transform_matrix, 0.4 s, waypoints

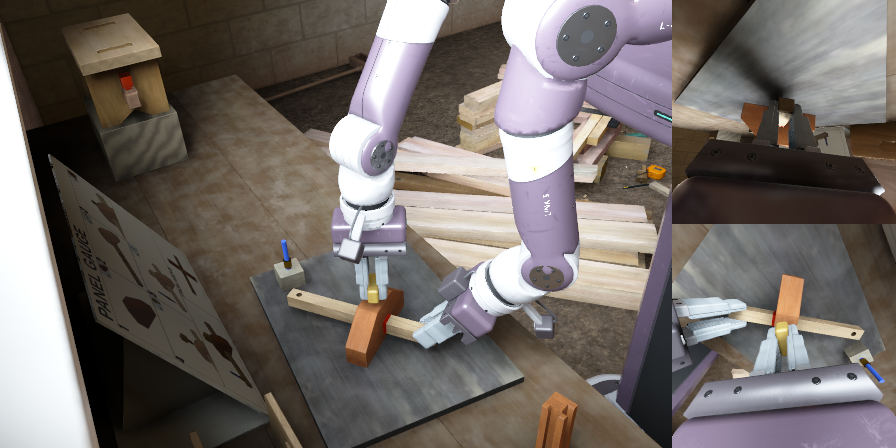R 504 -45 102, 0 0 -100, 90 -44 0, 15. L 449 15 47, 44 -47 -76, 73 68 0, 19. Base. Camera 742 563 676, -25 -78 -58, -93 36 -9
right matrix: 0.444 0.896 0.001 0.504 0.896 -0.444 0.003 -0.045 0.003 0.000 -1.000 0.102; gripper: 0.015
left matrix: -0.518 0.732 0.442 0.449 0.560 0.681 -0.471 0.015 -0.646 0.004 -0.763 0.047; gripper: 0.019
base: 0.000 0.000 0.000

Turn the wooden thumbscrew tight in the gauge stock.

right matrix: 0.862 0.506 0.013 0.503 0.506 -0.862 0.009 -0.045 0.016 -0.001 -1.000 0.100; gripper: 0.054
left matrix: -0.524 0.726 0.446 0.449 0.555 0.688 -0.468 0.015 -0.646 0.002 -0.763 0.047; gripper: 0.000
